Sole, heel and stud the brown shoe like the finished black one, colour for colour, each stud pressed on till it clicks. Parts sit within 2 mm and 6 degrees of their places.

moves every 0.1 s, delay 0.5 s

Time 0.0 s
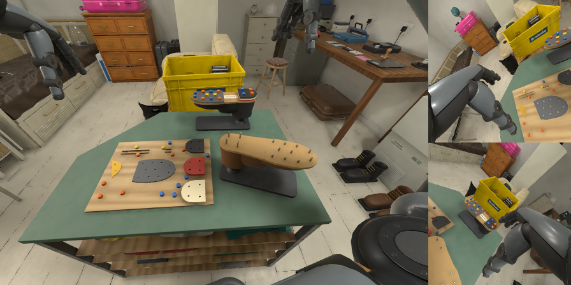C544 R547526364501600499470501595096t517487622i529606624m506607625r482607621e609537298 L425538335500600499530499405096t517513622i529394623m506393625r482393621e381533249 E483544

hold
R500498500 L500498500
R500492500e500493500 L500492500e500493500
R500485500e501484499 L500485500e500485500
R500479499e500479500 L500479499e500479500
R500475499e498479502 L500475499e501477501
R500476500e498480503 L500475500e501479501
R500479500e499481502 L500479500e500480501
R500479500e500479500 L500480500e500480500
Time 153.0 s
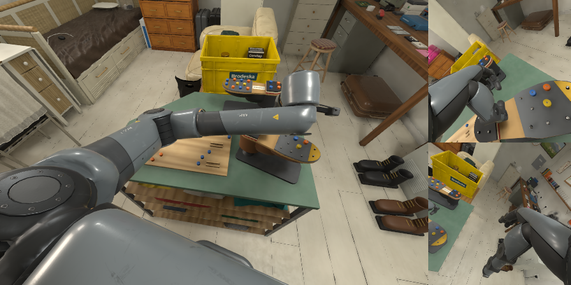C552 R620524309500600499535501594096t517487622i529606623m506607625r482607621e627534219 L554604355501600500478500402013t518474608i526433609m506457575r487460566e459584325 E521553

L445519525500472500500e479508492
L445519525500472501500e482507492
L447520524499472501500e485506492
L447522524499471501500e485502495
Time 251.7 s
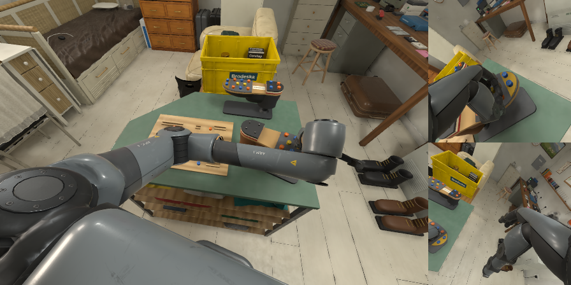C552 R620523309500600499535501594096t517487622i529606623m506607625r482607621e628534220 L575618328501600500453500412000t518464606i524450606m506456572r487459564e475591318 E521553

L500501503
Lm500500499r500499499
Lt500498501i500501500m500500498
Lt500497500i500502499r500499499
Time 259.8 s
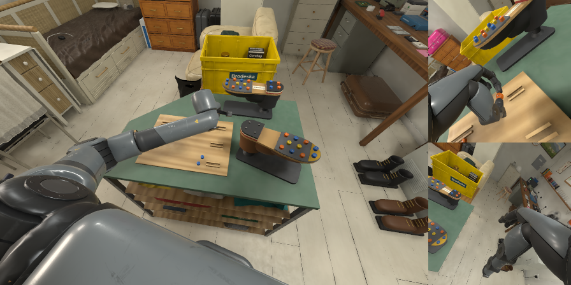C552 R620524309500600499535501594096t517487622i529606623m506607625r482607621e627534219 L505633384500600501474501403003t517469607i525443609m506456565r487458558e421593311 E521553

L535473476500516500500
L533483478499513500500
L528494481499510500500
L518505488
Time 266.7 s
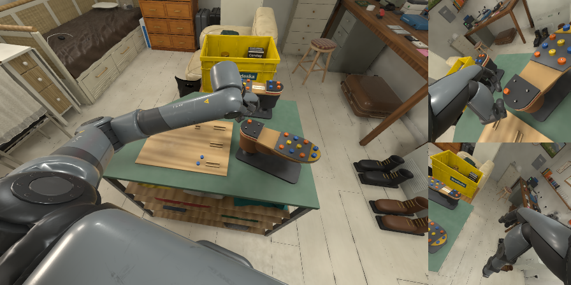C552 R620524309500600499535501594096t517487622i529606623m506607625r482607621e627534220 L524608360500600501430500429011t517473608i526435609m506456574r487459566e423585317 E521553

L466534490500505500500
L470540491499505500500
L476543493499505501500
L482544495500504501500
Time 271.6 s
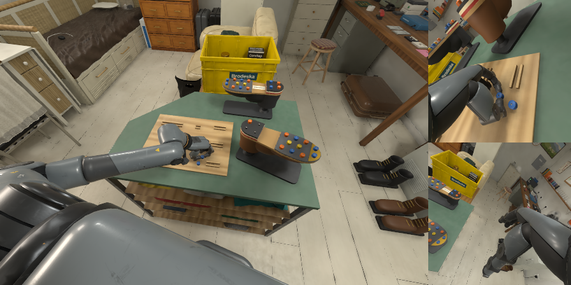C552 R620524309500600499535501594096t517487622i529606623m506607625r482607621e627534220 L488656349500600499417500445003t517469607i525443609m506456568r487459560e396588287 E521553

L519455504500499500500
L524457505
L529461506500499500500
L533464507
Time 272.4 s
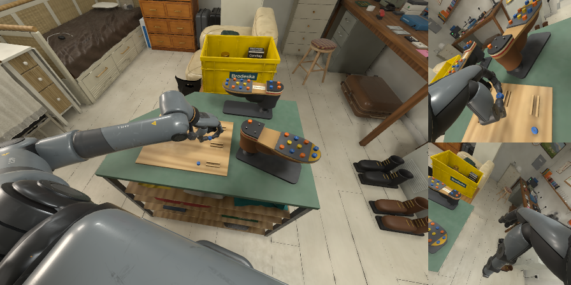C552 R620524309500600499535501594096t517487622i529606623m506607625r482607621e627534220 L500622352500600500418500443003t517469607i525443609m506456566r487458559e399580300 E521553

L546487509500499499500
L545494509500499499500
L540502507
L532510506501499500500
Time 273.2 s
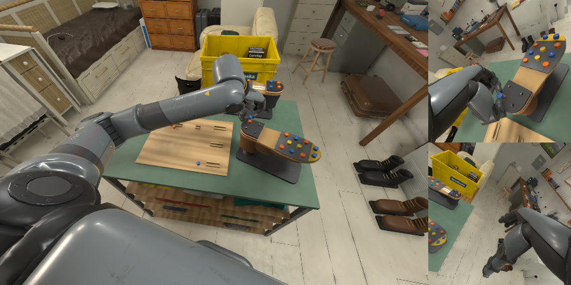C552 R620524309500600499535501594096t517487622i529606623m506607625r482607621e627534219 L537606359500600500419500441003t517469607i525443609m506456566r487458559e433583322 E521553

hold
hold
L500503501
L500506501
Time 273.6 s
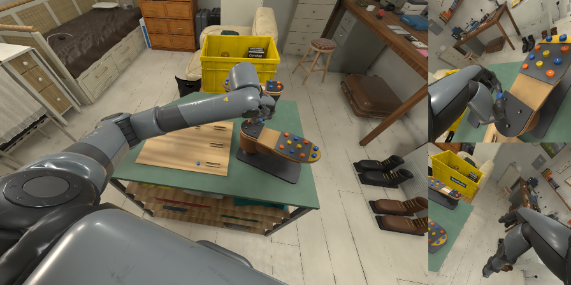C552 R620524309500600499535501594096t517487622i529606623m506607625r482607621e627534220 L543612360499600500420500440003t517469607i525443609m506456566r487458559e439585323 E521553

L500506500
L500505500
L500505500
L500504500
hold
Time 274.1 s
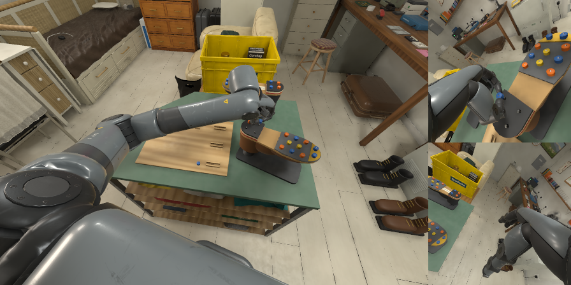C552 R620524309500600499535501594096t517487622i529606623m506607625r482607621e627534220 L543613361500600500420500440003t517469607i525443609m506456566r487458559e439586322 E521553

hold
hold
Lt501498500i500502499
Lt500499500i500501500
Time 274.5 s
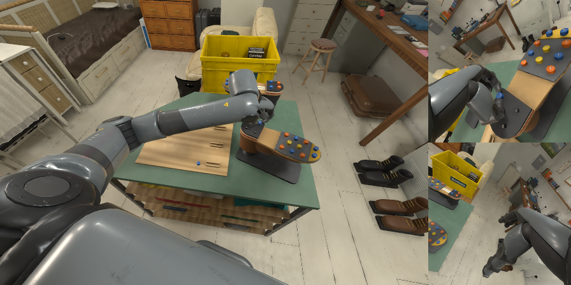C552 R620524309500600499535501594096t517487622i529606623m506607625r482607621e627534220 L543616361500600501420500440003t517469607i525443609m506456566r487458559e439587322 E521553

Lt500501500i500499500
Lt500502500i500498500
Lt500503500i500497500
Lt500503500i500497500
Lt500501500i500496500m500500502r500500502
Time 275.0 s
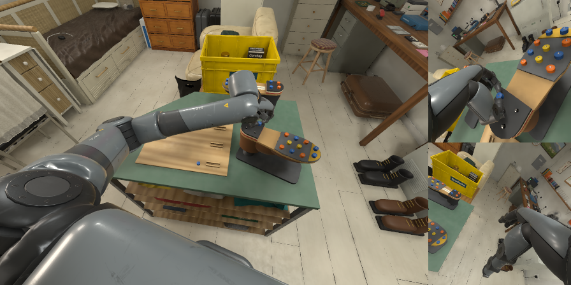C552 R620524309500600499535501594096t517487622i529606623m506607625r482607621e627534220 L543616361500600501420500440003t517469607i525443609m506456566r487458559e439587322 E521553

Lt500499500m500500505r500501504
L500498500m500500506r500501505
L500495500m500500506r500501505
L499492499
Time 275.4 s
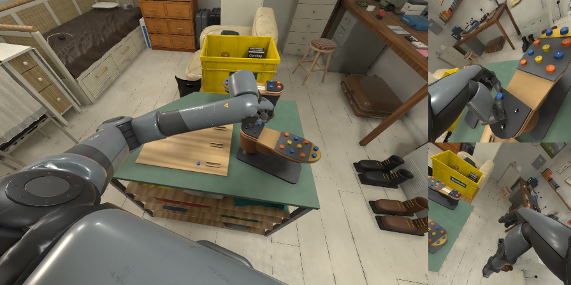C552 R620524309500600499535501594096t517487622i529606623m506607625r482607621e627534220 L543616361500600501420500440007t517472607i525440609m506456566r487458559e439587322 E521553

L499491498r500500503
L500493498m500500501
hold
L500499500
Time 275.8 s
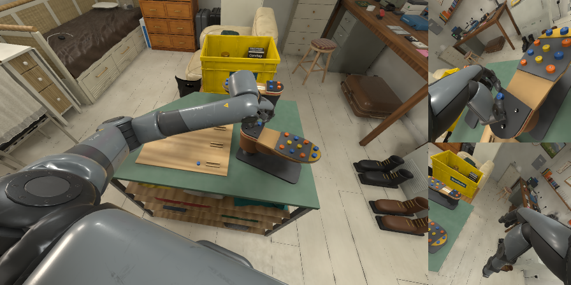C552 R620524309500600499535501594096t517487622i529606623m506607625r482607621e627534220 L543615361500600501420500440008t517471607i525437609m506456571r487459563e439587322 E521553

hold
hold
L500500500t501495500i500505500
L500501500
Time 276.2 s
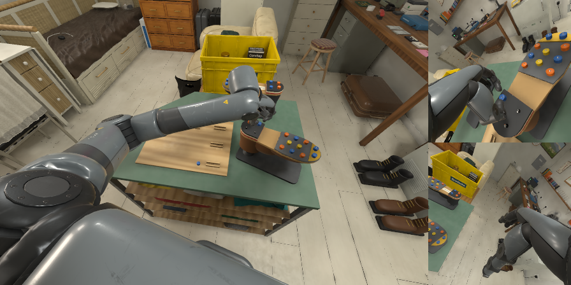C552 R620524309500600499535501594096t517487622i529606623m506607625r482607621e627534220 L543612360500600501420500440008t517471607i525437609m506456574r487460567e439586323 E521553

L500502500i499505500
L500503500t500498500i500505500
L500502500i500505500
L500502500t500498500i500505500
L500503500t500497500i500505499
L500504500t500496500
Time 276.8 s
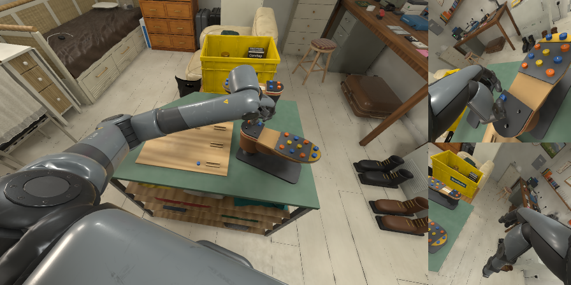C552 R620524309500600499535501594096t517487622i529606623m506607625r482607621e627534220 L543613360500600501420500440002t517467607i525441609m506456574r487460567e439586322 E521553

L500506500t500500499i500501499
L500509500t501498499i500502499m500500498r500500498
L500511500i500502499m500500497r500500497
L500512500
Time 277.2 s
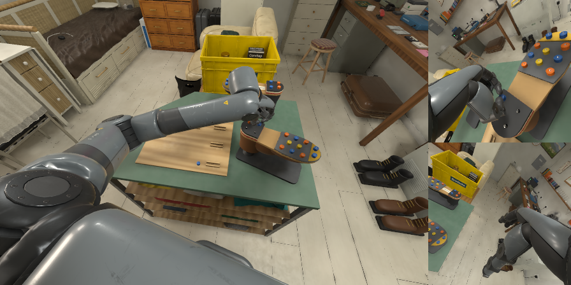C552 R620524309500600499535501594096t517487622i529606623m506607625r482607621e627534220 L543614360500600501420500440000t518465607i524447609m506456574r487460567e439586322 E521553

L499512501t500498500i500501500m500500497r500500497
L499515501t500497500i500502500m500500497r500500497
L499517501
L499519501t500496501i500503500m500500497r500500497
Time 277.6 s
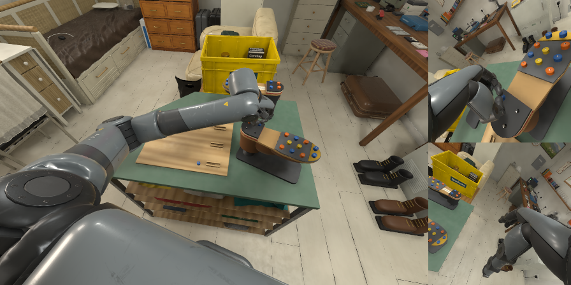C552 R620524309500600499535501594096t517487622i529606623m506607625r482607621e628534220 L544615361500600501420501440000t518463605i524450607m506456573r487459565e439587322 E521553

L499521501
L501502502500500500500t501495501i500503500m500500497r500499497
hold
Lt501495499m500500497r500499498
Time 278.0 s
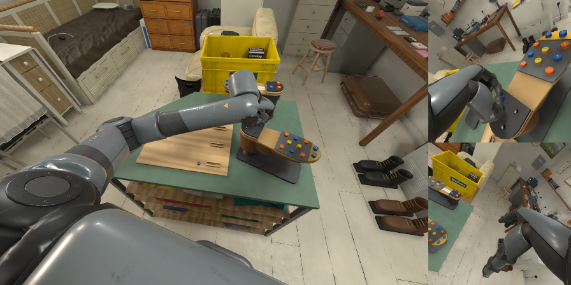C552 R620523309500600499535501594096t517487622i529606623m506607625r482607621e628534220 L544615361501600502420502441000t518463604i524451606m506456570r487459562e439587323 E521553

Li500504498m500499498r500499498
Lm500499498
Lr500499499
L500500501
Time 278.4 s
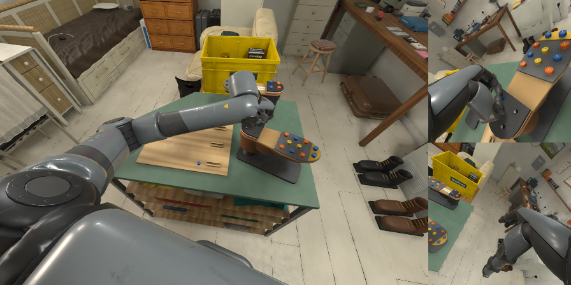C552 R620524309500600499535501594096t517487622i529606623m506607625r482607621e628534220 L544614361502600502420503441000t518462605i524451607m506456567r487459559e439587322 E521553

L499490501t500501500i500497500m500501503r500501503
L494480499t499509502i501487502m500500506r500501505
L479475493499498500500t499514503i501482502m500501510r500503508
L464479488499497500500i501485502r500502507
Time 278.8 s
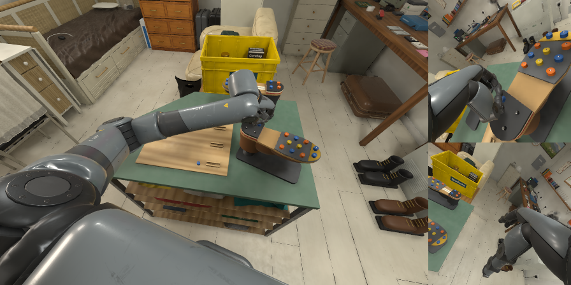C552 R620523309500600499535501594096t517487622i529606623m506607625r482607621e627534220 L544614361502600502420503441000t518461605i524451607m506455564r486458557e439587322 E521553

L455490485500496501500t500507501m500500505r500501505
L451502485500496501500t501501499i500498500
L451510485499495501500
L453516485499495501500
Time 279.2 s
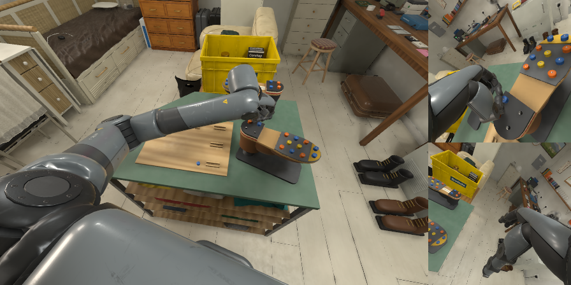C552 R620524309500600499535501594096t517487622i529606623m506607625r482607621e627534219 L542609360502600502420502440000t517466606i525444608m506456568r487459560e435585322 E521553

L455521485499495501500
L456526486499495501500
L459530487499495500500
L462534488499495500500
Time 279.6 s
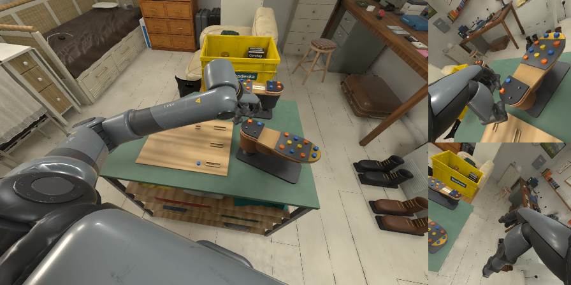C552 R620524309500600499535501594096t517487622i529606623m506607625r482607621e627534220 L522606354501600502424502435014t517475608i526433609m506456574r487460566e417585314 E521553

L466538489500495501500
L471541490500495501500e482497470
L476545492499496501500e489503474
L482545494499496501500e496511478
